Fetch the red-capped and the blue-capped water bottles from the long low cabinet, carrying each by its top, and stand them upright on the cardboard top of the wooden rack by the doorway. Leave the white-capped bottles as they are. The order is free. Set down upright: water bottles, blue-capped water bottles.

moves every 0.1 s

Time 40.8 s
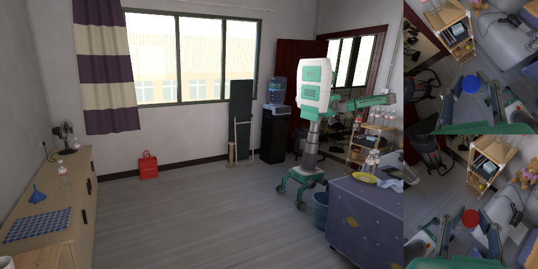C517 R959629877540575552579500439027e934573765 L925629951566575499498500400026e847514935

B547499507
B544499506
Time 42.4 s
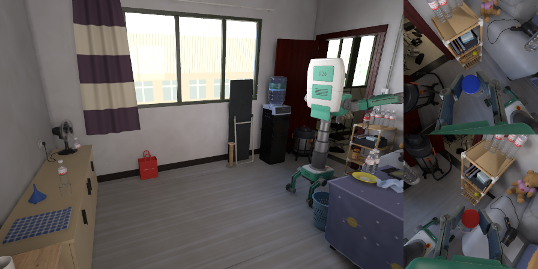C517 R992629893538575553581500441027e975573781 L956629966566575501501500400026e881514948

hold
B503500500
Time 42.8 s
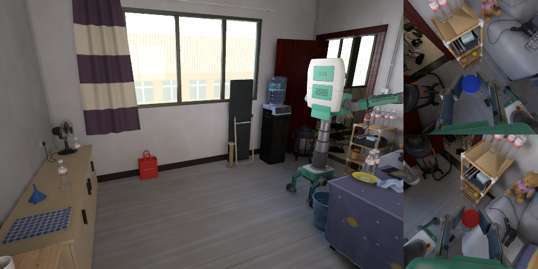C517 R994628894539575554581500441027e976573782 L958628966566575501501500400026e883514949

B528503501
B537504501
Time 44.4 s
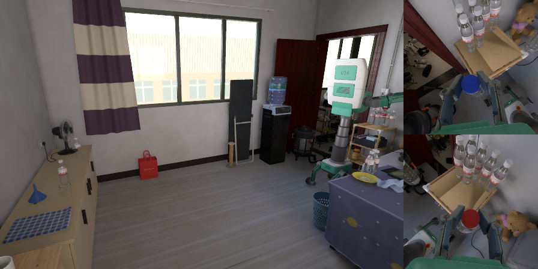C517 R999629944537575554582500443027e999573830 L999629999566575502503500400026e967514995

B536504501
B528503501
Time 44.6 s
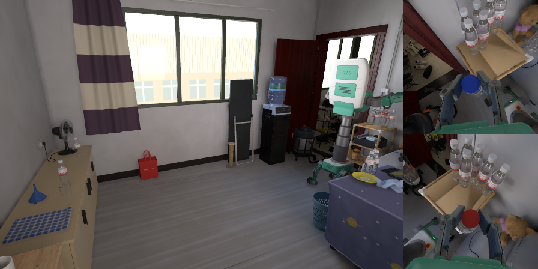C517 R999629947537575554582500443027e999573834 L999629999566575502503500400026e974514999

B519502501
B510501501
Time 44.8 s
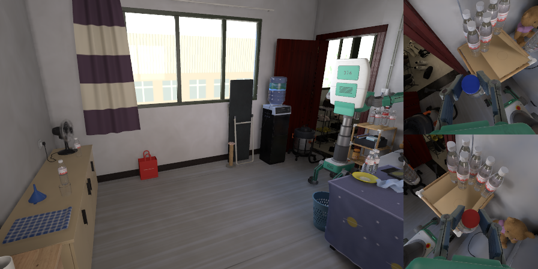C517 R999629949537575554582500443027e999573836 L999629999566575503504500400026e978514999

hold
hold
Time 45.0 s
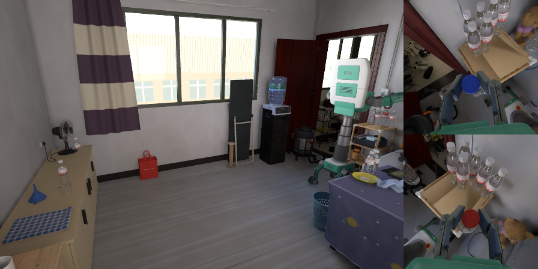C517 R999629949537575554583500443027e999573837 L999629999566575503504500400026e979514999

hold
hold
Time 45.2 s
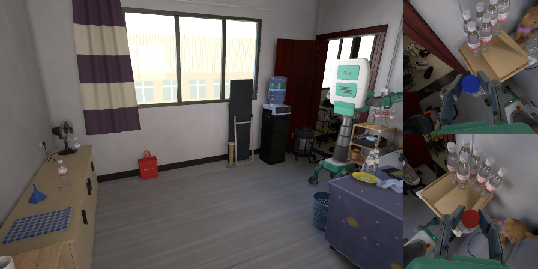C517 R999629949537575554582500443027e999573837 L999629999566575503504500400026e978514999

hold
hold
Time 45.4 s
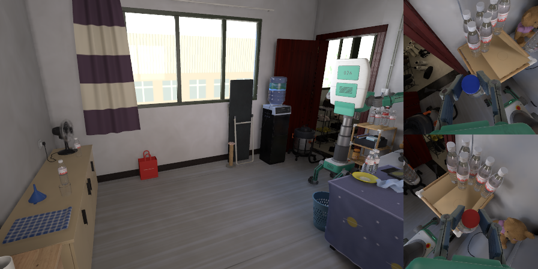C517 R999629949537575554583500443027e999573837 L999629999566575503504500400026e979514999

hold
R497498506 L505498495500502500500
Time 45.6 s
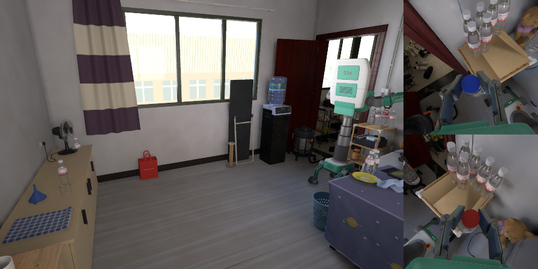C517 R999629949537575554582500443027e999573837 L999629999566575503503500400026e979514999

R498499514 L514500489500504500500
R500501522 L524501482500507499500
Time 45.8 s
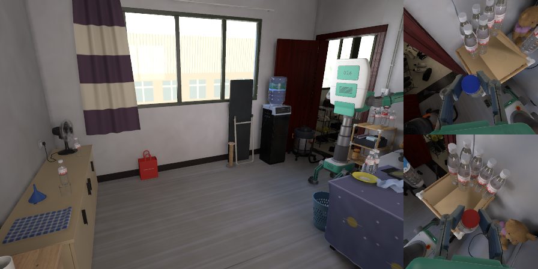C517 R999630953537575554582500443027e999572840 L999630999566576500500500400026e980515999

R500503527 L530502477500509499500
R499506529 L532503475500509500500
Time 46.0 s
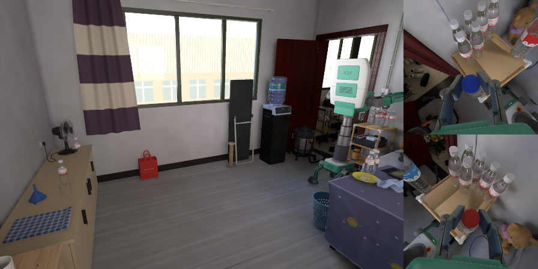C517 R999631959537575554582500443027e999572846 L999631999565576496493501400026e984517999

R498509527 L531505476500509500500
R497512521 L527509479499509499500
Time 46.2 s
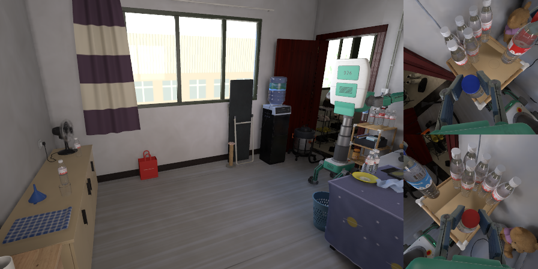C517 R999634965537575554582500443027e999573853 L999633999565576491486501401027e989520999

R498514515 L521514483499508499500
R498515507 L511518489500507500500
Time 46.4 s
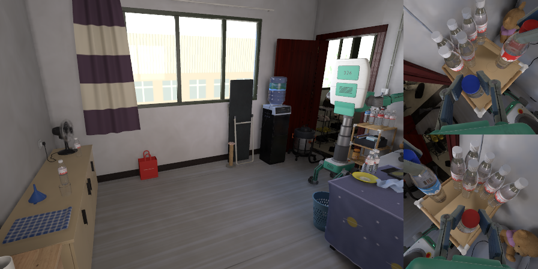C517 R999638968537575555583500443027e999575857 L999637999564575487480500402027e994524999

R497514502 L503519495500506500500
R497512499 L498516499
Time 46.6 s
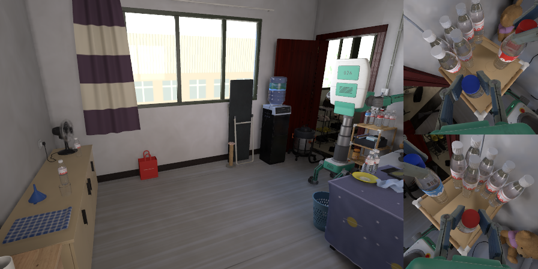C517 R999642968537575555583500443027e999577858 L999642999564575484476500403027e999527999

R497510499 L496512500
R497508499 L497508500
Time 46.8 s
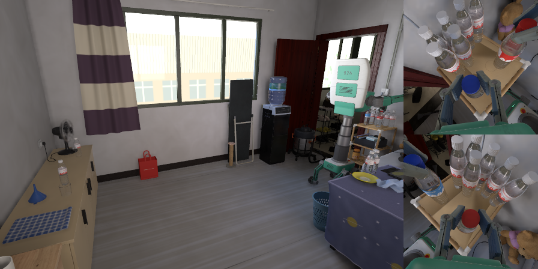C517 R999645968537575555582500443027e999579859 L999645999564575484476500403026e999529999

R497505500 L497504500
L497501501
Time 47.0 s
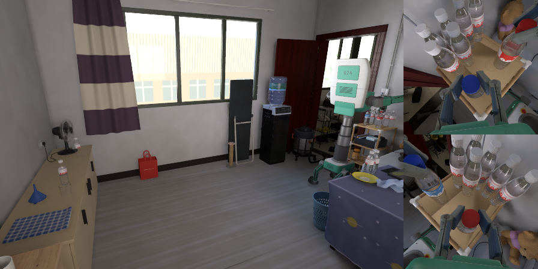C517 R999646968537575555582500443027e999580859 L999646999564575484476500403027e999530999

hold
hold
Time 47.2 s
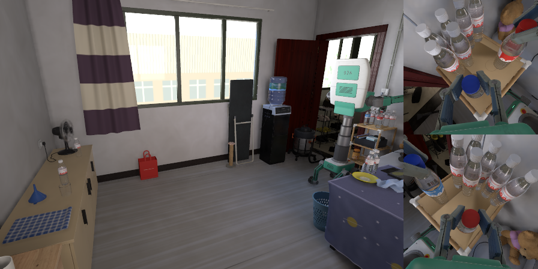C517 R999646968537575555582500443027e999580859 L999646999564575484476500403027e999530999

hold
R499500501500500500540 L498500500501500500540
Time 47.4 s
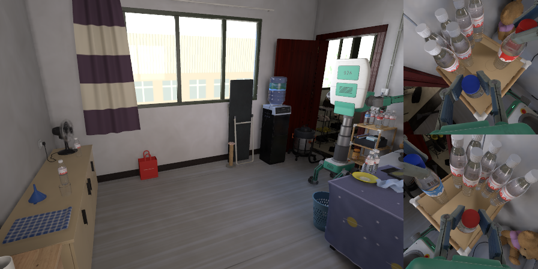C517 R999646968537575555582500443027e999580859 L999646999564575484476500403027e999530999

hold
hold
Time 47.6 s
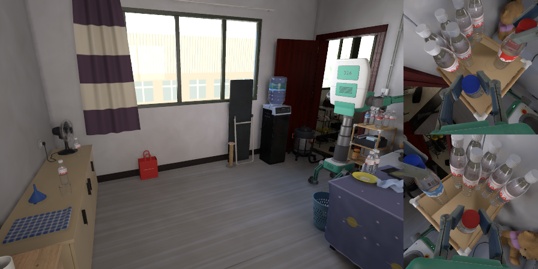C517 R999646968537575555582500443037e999580859 L999646999564575485476500403027e999530999

hold
hold
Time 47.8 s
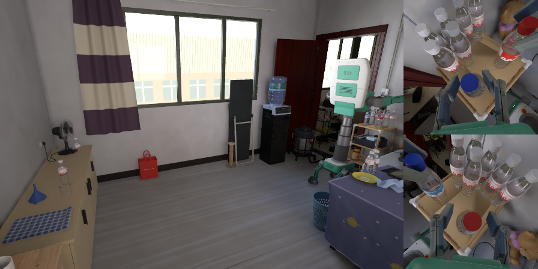C517 R999646968537575555582500443067e999580859 L999646999564575485476500403060e999531999

R498498500
hold
